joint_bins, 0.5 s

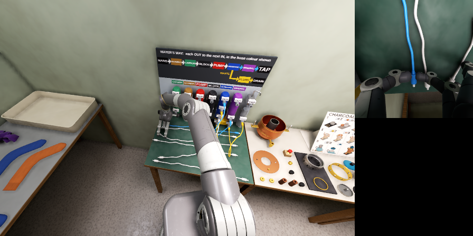R joints 2 81 28 49 -49 66 -153, 771 131 790, -1 5 -100, -92 40 3, 6, tips 0 -17 157, 30 117 163, 0 13 159, -30 113 166. Torso joints 843. Base. Head -8 48. Camera 19 146 1711, 66 -9 -74, -14 -99 0

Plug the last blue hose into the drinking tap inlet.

130 116 128 144 129 125 134 0 128 121 133 128 119 134 128 137 137 128 119 133 128 128 128 128 128 128
